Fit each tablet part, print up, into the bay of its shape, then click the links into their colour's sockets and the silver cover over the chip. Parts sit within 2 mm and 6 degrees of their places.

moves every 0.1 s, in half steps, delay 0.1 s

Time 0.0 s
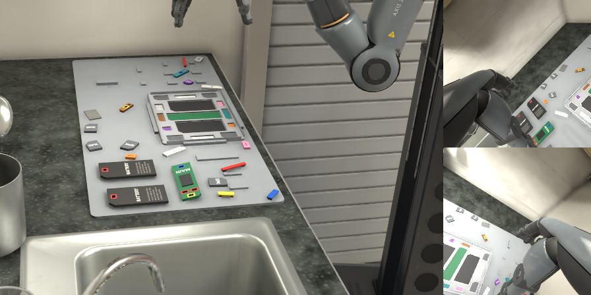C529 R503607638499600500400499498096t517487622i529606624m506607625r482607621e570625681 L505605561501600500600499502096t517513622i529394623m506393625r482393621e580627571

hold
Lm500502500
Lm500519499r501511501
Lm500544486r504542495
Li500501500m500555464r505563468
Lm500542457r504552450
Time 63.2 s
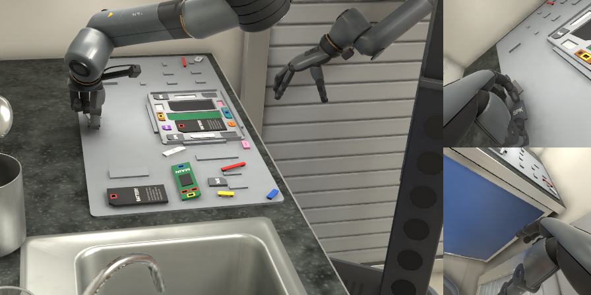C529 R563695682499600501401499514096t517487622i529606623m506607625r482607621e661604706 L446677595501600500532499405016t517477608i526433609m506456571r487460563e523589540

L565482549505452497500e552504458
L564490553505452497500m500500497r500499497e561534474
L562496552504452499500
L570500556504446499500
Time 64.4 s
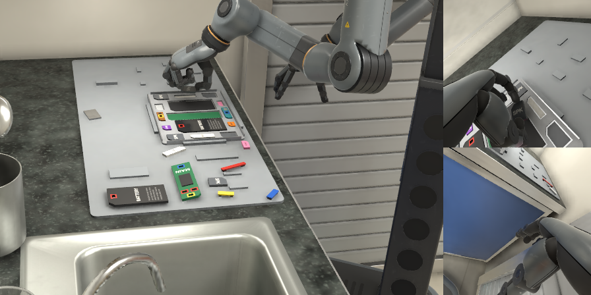C529 R563694682499600501401499514096t517487622i529606623m506607625r482607621e661604706 L497673634504599510599494515015t517476608i526433610m506456564r487458556e576626564

L544524532499466494500e518510551
L525518518499482496500e499504522
L509508506
hold
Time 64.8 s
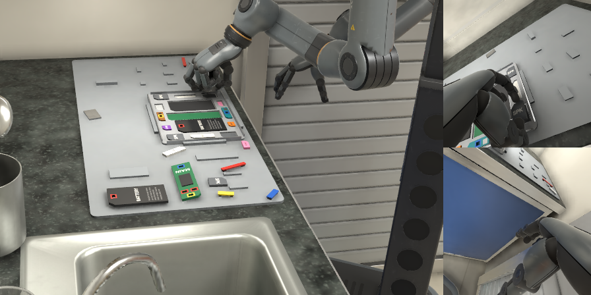C529 R563694682499600501401499514096t517487622i529606623m506607625r482607621e661604706 L506677641505599511593492537015t517476608i526433610m506456564r487458556e578627570

L500502500
hold
L500504500
L500510500499500504500
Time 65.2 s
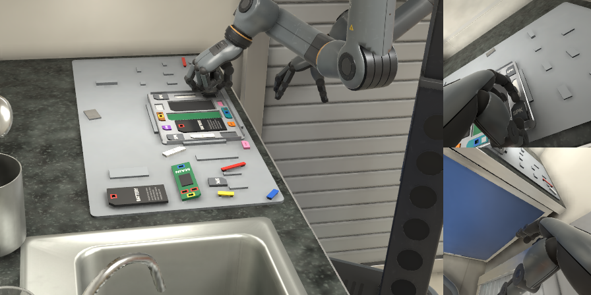C529 R563694682499600501401499514096t517487622i529606623m506607625r482607621e661604706 L506677641505599511593491537015t517476608i526433610m506456564r487458556e578627570

L500512500
L500510500
L498506498
L497502495
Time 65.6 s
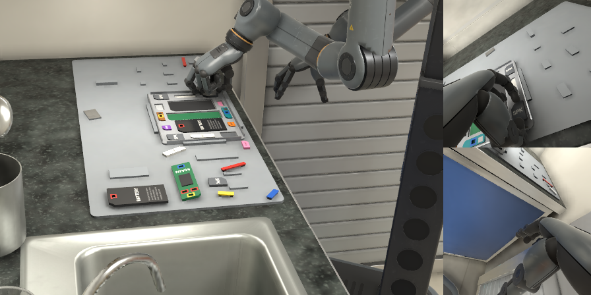C529 R563694682499600501401499514096t517487622i529606623m506607625r482607621e661604706 L505679641503599511593493537015t517476608i526433610m506456564r487458556e578627570

L497502495496500499500
L498502500488500497500
L500500502486500497500
hold
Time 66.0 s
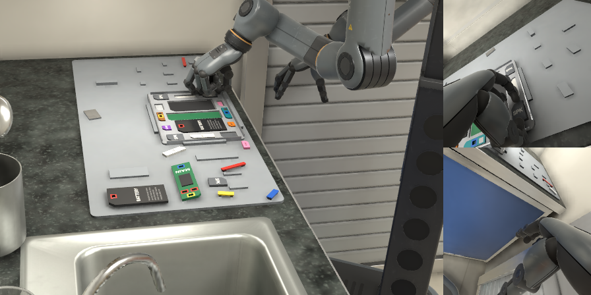C529 R563694682499600501401499514096t517487622i529606623m506607625r482607621e661604706 L505680640504600505593494537015t517476608i526433610m506456564r487458556e576628572

hold
hold
Lt501497499i500505498m500499500r500499500
L500502500t500499500i500501500m500499500r500499500
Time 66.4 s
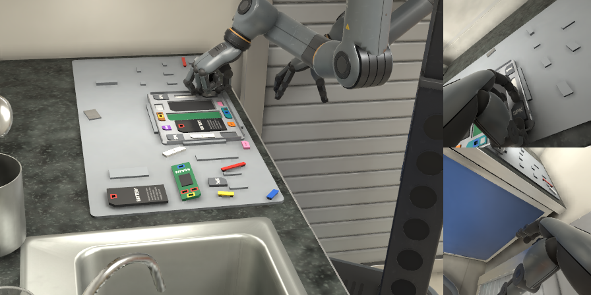C529 R563694682499600501401499514096t517487622i529606623m506607625r482607621e661604706 L505679640505600504593494537015t517476608i526433610m506456564r487458556e576628573

Lt500501500i500499500m500501500r500501500
Lt500502500i500498500m500501500r500501500
L502496500t500503500i500497500e493500494
L500490498t500504500i500497500e488498489
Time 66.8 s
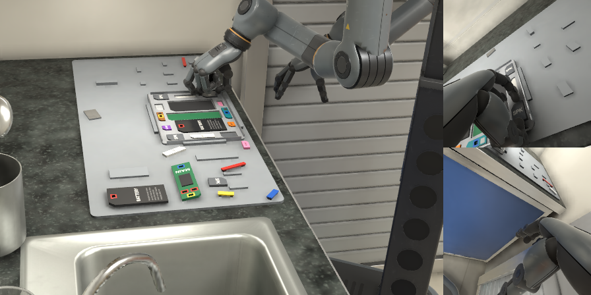C529 R563695682499600501401499514096t517487622i529606623m506607625r482607621e661604706 L505680640505600504593494537017t517477608i526432610m506456564r487458556e575628572

L496480483500496502500t500506500i501493500m500500502r500500502e495498485
L492474463500492502500t500510504i501489502m500500506r500501505e504496480
L486472433498486500500t500514512i501485510m500501507r500501505e513494468
L479472407498482500500t500509509m500501507r500501506e519490459
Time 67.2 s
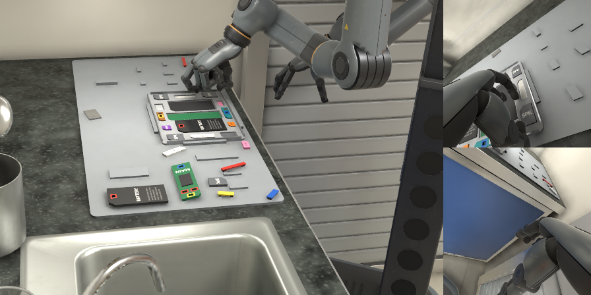C529 R563694682499600501401499514096t517487622i529606623m506607625r482607621e661604706 L504675634504600503591495541030t517486610i527422611m506457567r487459560e576627567

L476474392498478502500m500500505r500501505e522486454
L476478384496476501500t500501501m500499504r500500504e523484452
L475486380496476501500r500500503e522482456
L475496382496476501500t500501500i500501500e522482458
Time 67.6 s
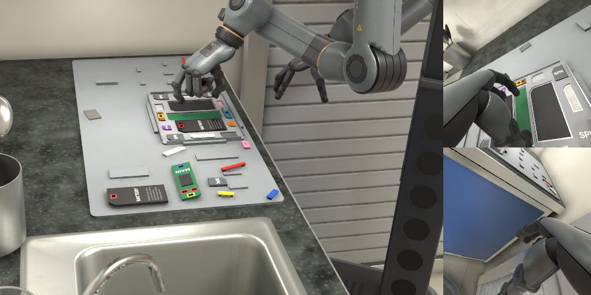C529 R563694682499600501401499514096t517487622i529606623m506607625r482607621e661604706 L499670614503600502584496554041t517493618i527413620m506457573r487460565e580624559

L475500382496476501500e519482461
L475500382496476501500e515482467
L477508391498478502500e512484472
L480518405498482502500e509488477
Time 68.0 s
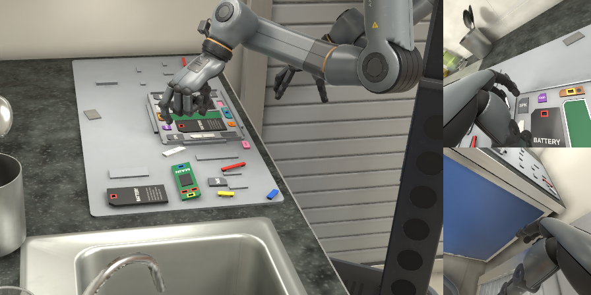C529 R563694682499600501401499514096t517487622i529606623m506607625r482607621e661604706 L493670584502600501572498570042t517493618i527414620m506456575r487460567e585619549

L486522432498486502500e505492487
L489518457498490502500
L496512479
hold
